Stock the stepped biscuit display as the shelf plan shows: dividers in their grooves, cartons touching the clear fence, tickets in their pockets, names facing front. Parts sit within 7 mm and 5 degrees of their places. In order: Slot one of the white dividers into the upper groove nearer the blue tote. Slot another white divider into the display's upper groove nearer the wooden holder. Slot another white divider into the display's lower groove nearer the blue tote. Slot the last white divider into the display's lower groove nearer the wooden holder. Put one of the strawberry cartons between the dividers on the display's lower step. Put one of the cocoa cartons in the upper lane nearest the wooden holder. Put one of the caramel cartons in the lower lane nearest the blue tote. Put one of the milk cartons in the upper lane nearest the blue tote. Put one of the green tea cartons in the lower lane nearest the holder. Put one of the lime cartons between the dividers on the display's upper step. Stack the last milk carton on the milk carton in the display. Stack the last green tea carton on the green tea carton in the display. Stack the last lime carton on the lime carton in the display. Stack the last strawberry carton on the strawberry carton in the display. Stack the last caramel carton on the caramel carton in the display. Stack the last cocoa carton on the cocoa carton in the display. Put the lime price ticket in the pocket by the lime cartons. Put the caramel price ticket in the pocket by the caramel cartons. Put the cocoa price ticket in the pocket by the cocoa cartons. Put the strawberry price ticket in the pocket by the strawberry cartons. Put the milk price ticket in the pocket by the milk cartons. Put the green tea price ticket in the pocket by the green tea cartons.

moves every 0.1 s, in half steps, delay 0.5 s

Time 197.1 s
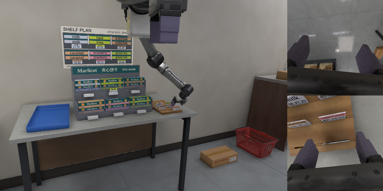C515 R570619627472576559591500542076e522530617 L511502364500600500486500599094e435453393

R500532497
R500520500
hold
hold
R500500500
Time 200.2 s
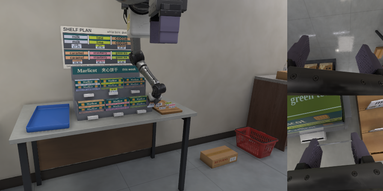C515 R515615614473577558591500542059e485529635 L511503364500600500486500599094e435453393

R395498450
R397498452e448506474
R397500449e446506469
R395500450
R397498452
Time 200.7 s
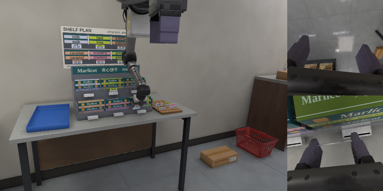C515 R487616602473577558591500542059e471529632 L511502364500600500486500599094e435453393

R398490453
R400480452
R400474452
R401472453501500501500e446494466
R401476456
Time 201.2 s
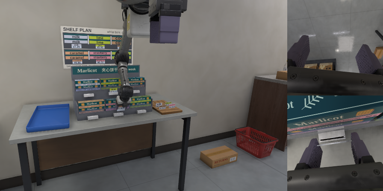C515 R459616589473577558591500542059e458531626 L511502364500600500486500599094e435453393

R406484462
R427510475
R452536484
R478546494
R494538497
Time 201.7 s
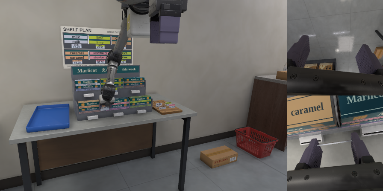C515 R432611577473576558591500542059e445530618 L511503364500600500486500599094e435453393

R501522501
R501508501
hold
hold
R499508501499502499500
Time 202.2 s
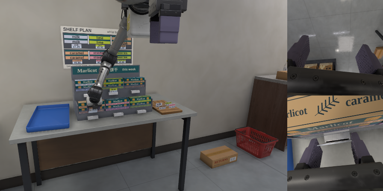C515 R415615571473576559591500542059e438531608 L511502364500600500486500599094e435453393

R497516506497502497500
R497518506
R500516503
R500516500
R500516500
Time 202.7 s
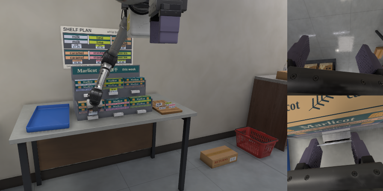C515 R415618571472576559591501542059e439532607 L511502364500600500486500599094e435453393

R500514500
R500512500
R500508500
hold
hold
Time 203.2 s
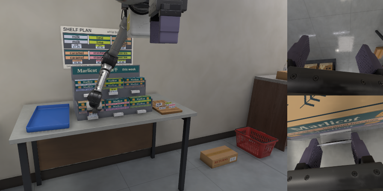C515 R415623572474577558591500541059e440533605 L511502364500600500486500599094e435453393

R500500500500500500517
hold
hold
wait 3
R500496500
R500472500
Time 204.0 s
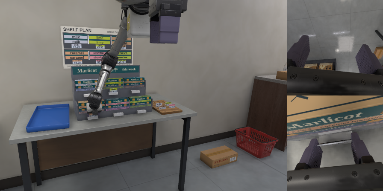C515 R415625572474577558591500541059e440534604 L511502364500600500486500599094e435453393

R503448500
R520442501e490480536
R544452503
R572478518
R592502537
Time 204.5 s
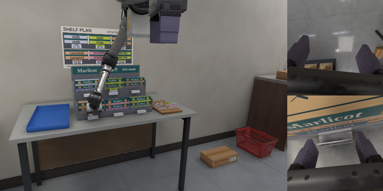C515 R415625572474577558591500541076e440534604 L511502364500600500486500599094e435453393

R605516547
R605518547
R603514548
R603510548
R603504551e543496534
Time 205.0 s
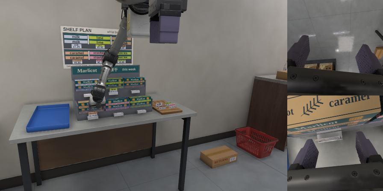C515 R423613573474577558591500541076e441531613 L511502364500600500486500599094e435453393

R605500550e541494532
R603500551e546494531
R605500550e550494527
R603500548e550496524
R603500548e550496521
